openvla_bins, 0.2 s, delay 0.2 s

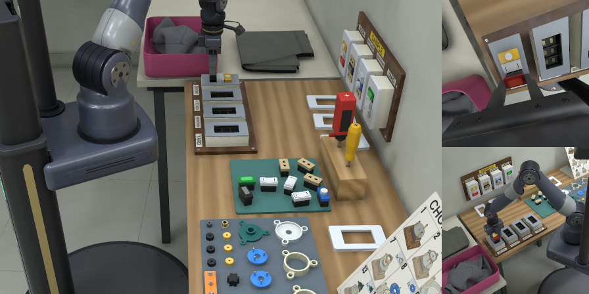R -27 -253 1827, -2 82 57, 5 57 -82, 43. Base. Camera 943, 2 -82 -58

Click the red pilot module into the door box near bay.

128 134 132 128 128 128 76 128 128 128
